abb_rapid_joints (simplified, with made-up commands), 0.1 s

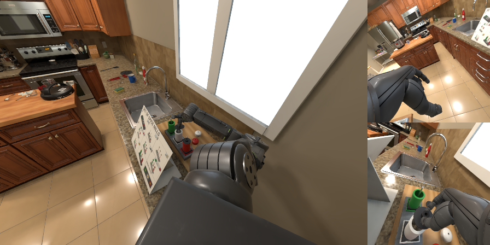R joints -36 46 42 112 36 -67 57, 353 -572 1098, 22 13 -97, 51 -86 0, 5, tips 12 27 104, 13 51 106, 6 38 52, -8 36 47, -18 35 43. L joints -19 80 30 117 97 -66 6, 426 346 1253, -9 -24 -97, -94 34 0, 37, tips 12 -5 104, 13 -73 106, 5 -37 62, -9 -34 55, -18 -33 50. Torso joints 942. Base. Head -65 42. Camera 87 -76 1620, 32 -68 -66, -91 -42 0
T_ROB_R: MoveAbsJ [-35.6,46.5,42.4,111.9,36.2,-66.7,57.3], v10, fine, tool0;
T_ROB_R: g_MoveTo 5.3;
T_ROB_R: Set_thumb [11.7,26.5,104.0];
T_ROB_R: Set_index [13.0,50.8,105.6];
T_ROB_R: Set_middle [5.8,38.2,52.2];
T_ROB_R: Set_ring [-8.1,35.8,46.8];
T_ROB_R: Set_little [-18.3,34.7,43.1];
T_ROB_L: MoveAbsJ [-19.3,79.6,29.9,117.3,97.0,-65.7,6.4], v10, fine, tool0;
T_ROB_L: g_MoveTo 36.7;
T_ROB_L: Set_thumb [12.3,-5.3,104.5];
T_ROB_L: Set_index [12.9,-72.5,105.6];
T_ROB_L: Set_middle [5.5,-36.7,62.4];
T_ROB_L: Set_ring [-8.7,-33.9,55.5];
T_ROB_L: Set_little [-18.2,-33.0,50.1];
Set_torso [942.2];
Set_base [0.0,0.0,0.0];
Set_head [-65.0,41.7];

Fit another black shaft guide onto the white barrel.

T_ROB_R: MoveAbsJ [-35.4,45.9,41.4,111.4,35.5,-65.6,57.3], v40, fine, tool0;
T_ROB_R: g_MoveTo 0.0;
T_ROB_R: Set_thumb [14.7,38.5,100.0];
T_ROB_R: Set_index [14.7,38.8,101.6];
T_ROB_R: Set_middle [5.7,38.2,52.2];
T_ROB_R: Set_ring [-8.2,35.1,47.3];
T_ROB_R: Set_little [-18.1,34.7,43.2];
T_ROB_L: g_MoveTo 36.8;
T_ROB_L: Set_thumb [12.2,-4.6,104.5];
T_ROB_L: Set_index [12.9,-73.2,105.6];
T_ROB_L: Set_middle [4.7,-36.2,62.2];
T_ROB_L: Set_ring [-8.7,-34.0,55.6];
T_ROB_L: Set_little [-18.0,-33.1,50.1];
Set_base [0.1,-0.1,0.0];
